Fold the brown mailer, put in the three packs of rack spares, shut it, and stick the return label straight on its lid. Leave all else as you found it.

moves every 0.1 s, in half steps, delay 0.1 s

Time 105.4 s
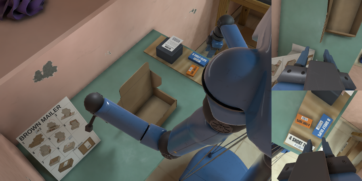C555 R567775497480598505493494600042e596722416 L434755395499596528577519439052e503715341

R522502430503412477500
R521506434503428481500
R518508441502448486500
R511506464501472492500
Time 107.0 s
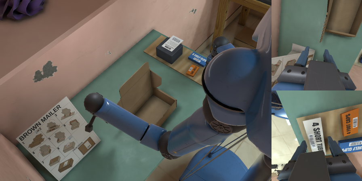C555 R573793476500600499427501568074e601721402 L434755394499596528577519439052e503715341

hold
hold
R500498500500500500497
hold
R500500500
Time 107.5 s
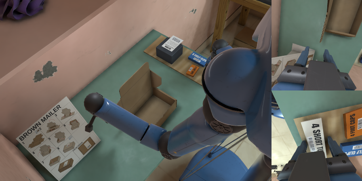C555 R573797476500600500427500568074e601721403 L434754394499596528577519439052e503715341

hold
hold
R500498500500500500497
hold
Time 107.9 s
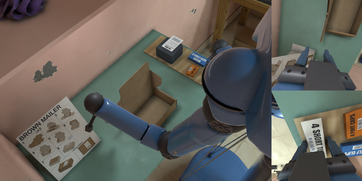C555 R573797476500600500427500568068e601721403 L434755394499596528577519439052e503715341

R500500500500500500497
hold
R500500500500500500497
hold
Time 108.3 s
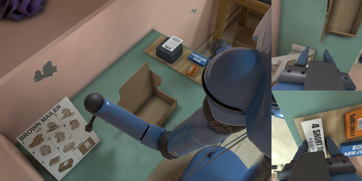C555 R573797476500600500427500568062e601721403 L434755394499596528577519439052e503715341

R500498500500500500497
hold
R500500500500500500497
hold
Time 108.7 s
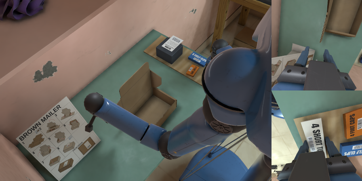C555 R573797476500600500427500568056e601721403 L434755394499596528577519439052e503715341

R500500500500500500497
hold
R500500500500500500497
hold
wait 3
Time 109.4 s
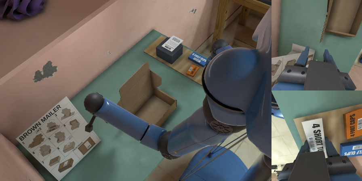C555 R573797476500600499427500568053e600721403 L434754394499596528577519439052e503715341

R500466500
R500432500
R495402497
R485388492
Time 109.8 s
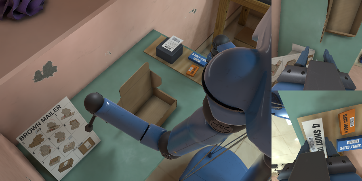C555 R572790476500600500427500568053e601721402 L434755395499596528577519439052e503715341

R447406481500498500500
R408436467
R389466445
R387488427498498500500
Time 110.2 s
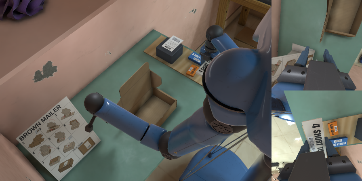C555 R558769470500600501426500567053e602721404 L434754394499596528577519440052e503715341

R396502410
R409508398
R412510393498498502500
R410508396
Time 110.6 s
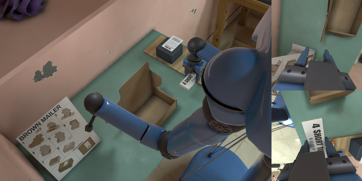C555 R536770451501600500425500566053e603721408 L434755394499596528577519439052e503715341

R407506398
R401506401
R400506405
R398506410
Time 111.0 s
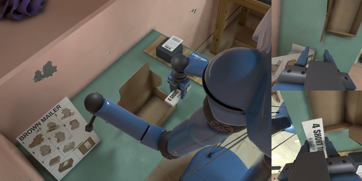C555 R516771429500600500425500566053e595722412 L434754394499596528577519439052e503715341

R399510428
R404516451
R417518473
R434516489
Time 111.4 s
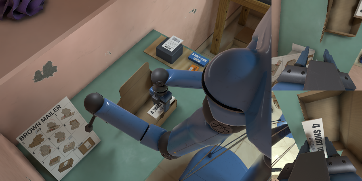C555 R495774416500600500425500566053e576719413 L434755394499596528577519440052e503715341

R463510497
R488502500
hold
hold
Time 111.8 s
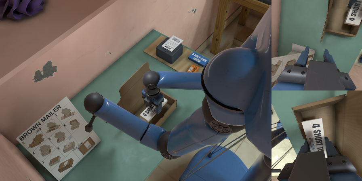C555 R488776415500600500425500566053e568717413 L434755394499596528577519439052e503715341

R502500500
hold
R498506502
R491532509
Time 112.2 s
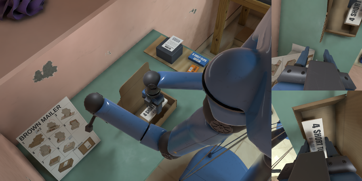C555 R488776415500600500425500566053e568717413 L434755394499596528577519439052e503715341

R484560514500498500500
R488578512
R495582505
R498568502
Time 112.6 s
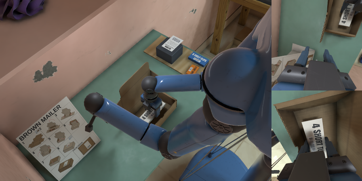C555 R485790418500600499424501565053e564715414 L434755394499596528577519439052e503715341

R502546500500500500517
R502522500
hold
R500498500
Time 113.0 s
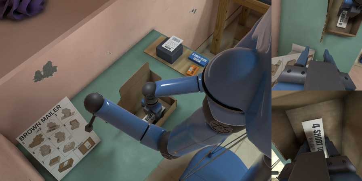C555 R485799418501600499424501565057e561714414 L434755394499596528577519439052e503715341

hold
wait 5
R502500498
hold
hold
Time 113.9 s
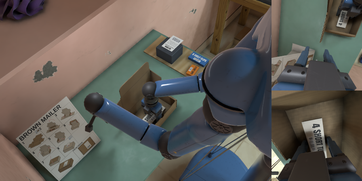C555 R485798418500600499424501565070e561714414 L434755394499596528577519439052e503715341

R500498500
hold
R500494500
R500464500
R504428499
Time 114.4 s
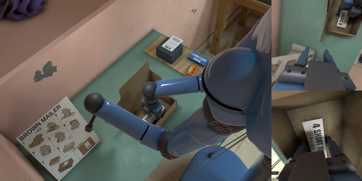C555 R485797417501600499424501565070e561714414 L434755394499596528577519439052e503715341

R520396499
R544384500
R586414510
R623454527
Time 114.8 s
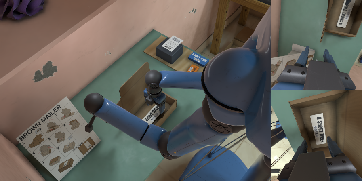C555 R492775418499600499424500565070e570718413 L434755394499596528577519439052e503715341

R630480560
R620490590502506500500
R610496605502538500500
R603498614500570498500
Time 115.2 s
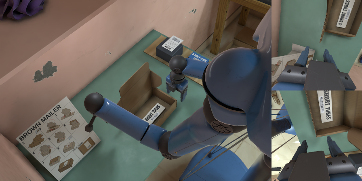C555 R519771432499600500428500570070e594722413 L434754394499596528577519439052e503715341

R589500625500584498500
R576500633502588498500
R565500640502588498500
R559500645502588498500
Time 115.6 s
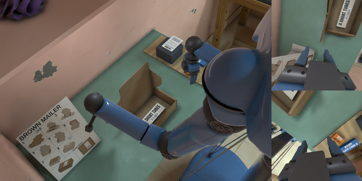C555 R537770460499600499483501598070e600722410 L434754394499596528577519440052e503715341

R557500647502588498500
R557502643502586498500
R553508632502580498500
R547516617502570498500
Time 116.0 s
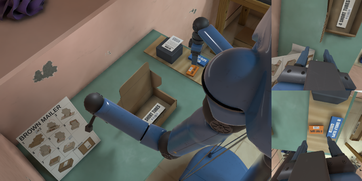C555 R548771487500600499539501592070e591721421 L434755394499596528577519440052e503715341

R537524592502544500500
R528526567502516500500
R515518536
R506506511
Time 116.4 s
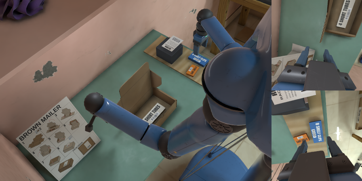C555 R557776508500600499568501574070e588718434 L434755395499596528577519439052e503715341

hold
hold
hold
hold
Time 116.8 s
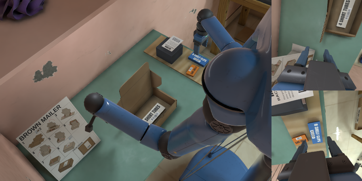C555 R557776509500600500567500574070e588718435 L434755394499596528577519439052e503715341

hold
hold
R485502510500502500503
R471504520
R469504523
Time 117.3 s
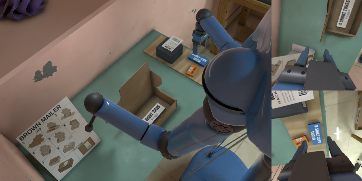C555 R555777510500600500568500573070e587718436 L434754394499596528577519439052e503715341

R477508520
R485528510
R496552503
R502566500
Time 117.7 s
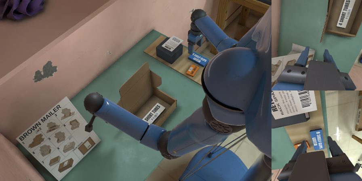C555 R550782514500600500568500573073e584716441 L434755395499596528577519439052e503715341

R502568500
R500558500
R500544498
R500522498
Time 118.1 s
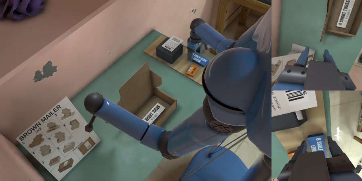C555 R551795514500600500568500573073e583715444 L434754394499596528577519439052e503715341

hold
R500498500
R500498500500500500497
hold
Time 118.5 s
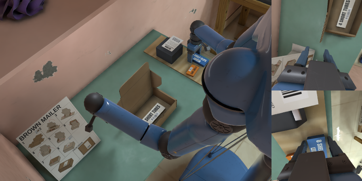C555 R551797513500600500568500573073e582714444 L434755394499596528577519439052e503715341

R500500500
hold
R502500500500500500497
hold
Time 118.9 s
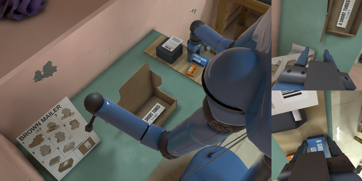C555 R551797513500600500568500573070e582714444 L434755394499596528577519439052e503715341

R500498500500500500497
hold
R500500500500500500497
hold
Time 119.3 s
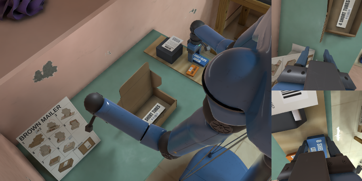C555 R551797513500600500568500573061e582714444 L434754394499596528577519439052e503715341

R500500500500500500497
hold
R500498500500500500497
hold
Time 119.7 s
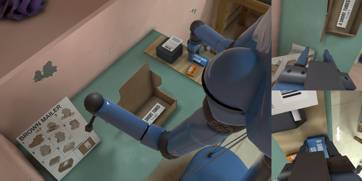C555 R551797514500600500568500573055e582714444 L434755394499596528577519439052e503715341

R500500500500500500497
hold
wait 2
R500466500
R500428498
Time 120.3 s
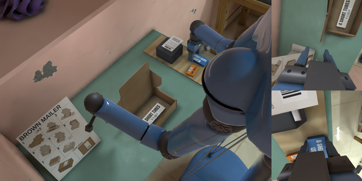C555 R551796513501600499568500573054e582714445 L434755394499596528577519439052e503715341

R499398492500496500500
R494386475500484500500
R482412434500454500500
R470450391500426500500
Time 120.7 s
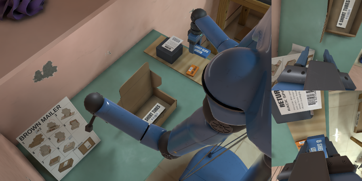C555 R549774510500600501560500580054e584717439 L434755395499596528577519439052e503715341

R465478370498412500500
R464494362498410500500
R464502360498410500500
R464502362498410500500
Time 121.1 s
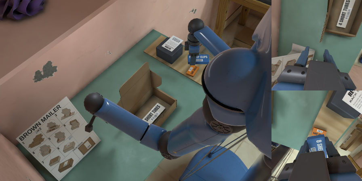C555 R541770481500600500500500600054e590721421 L434755394499596528577519439052e503715341

R464500362500408500500
R460500362500412500500
R448502366498426500500
R435504374498444500500
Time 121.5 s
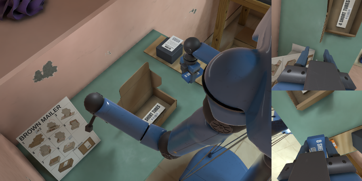C555 R534770455500600501444499583054e600722410 L434754394499596528577519439052e503715341

R417504385498468500500
R404504395
R397506402
R394506408
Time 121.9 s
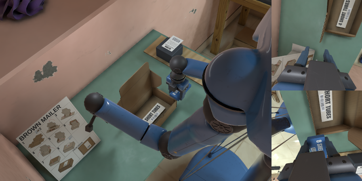C555 R514771428500600501424500565054e594722412 L434754394499596528577519439052e503715341

R394512426498500500500
R397516446
R412516464
R432514477
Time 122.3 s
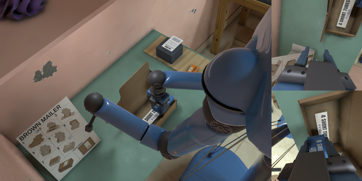C555 R492774413501600500424500565054e574719412 L434755394499596528577519440052e503715341

R462508489
hold
hold
hold
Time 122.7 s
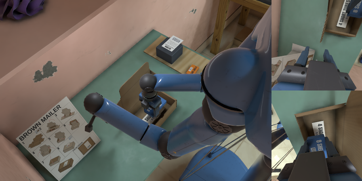C555 R485776411500600500424500565054e564716412 L434755394499596528577519439052e503715341

hold
hold
hold
hold
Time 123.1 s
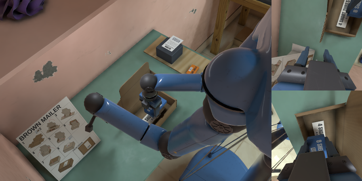C555 R485776411500600500424500565054e565716412 L434755394499596528577519439052e503715341

R500500500
R498500500
hold
hold
hold
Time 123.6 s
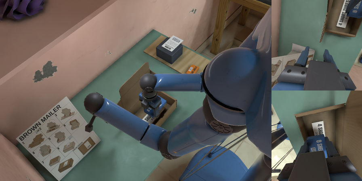C555 R484776411500600500424500565054e564716412 L434754394499596528577519439052e503715341

R491526507
R484554514
R488566512
R493566507
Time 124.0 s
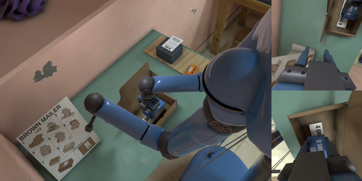C555 R482784413500600500424500565054e562715412 L434754394499596528577519439052e503715341

R496554503
R500538500500500500515
R500518500
hold
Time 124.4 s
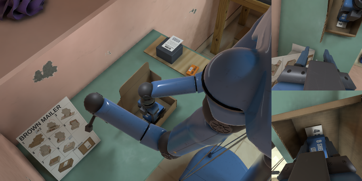C555 R481794414501600500424501565054e558713413 L434755394499596528577519439052e503715341

hold
hold
hold
hold
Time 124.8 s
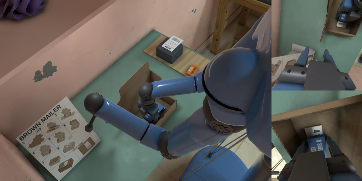C555 R481794414500600500424500565069e558713413 L434755394499596528577519439052e503715341

R502500498
hold
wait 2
R500464500
R504428501
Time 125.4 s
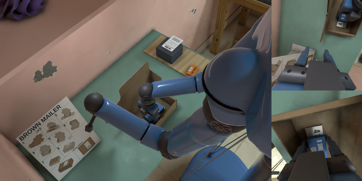C555 R482795414500600500424500565069e558713412 L434755394499596528577519439052e503715341

R529408504
R560406510
R598430522
R625462541500500500497
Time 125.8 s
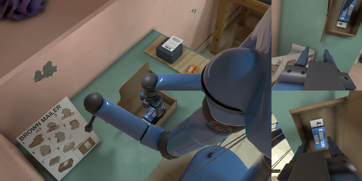C555 R488776415500600500424500565069e568717413 L434755394499596528577519439052e503715341

R627484567
R618494588500498498500
R610498601502494498500
R600498607502494500500
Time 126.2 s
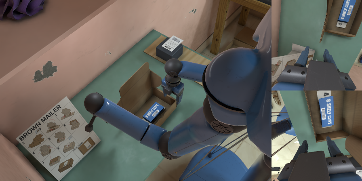C555 R514771428500600499424500565066e592722413 L434754394499596528577519439052e503715341

R587498617502494498500
R573498627502492498500
R560500635502492500500
R552502638502494500500
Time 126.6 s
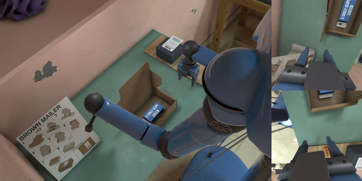C555 R533770453500600499420500560066e600722410 L434754394499596528577519440052e503715341

R545506629502494498500
R538512612502494498500
R531524589
R523532563
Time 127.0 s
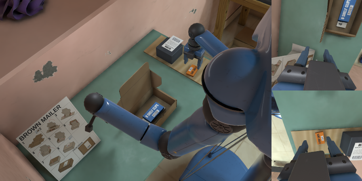C555 R543772480500600499418500557066e592721418 L434755394499596528577519439052e503715341

R513522533
hold
hold
hold
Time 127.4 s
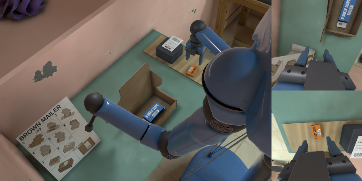C555 R546776489500600499417500556066e590721423 L434755395499596528577519439052e503715341

hold
R500500502
R500500500
R497502496
R493510491
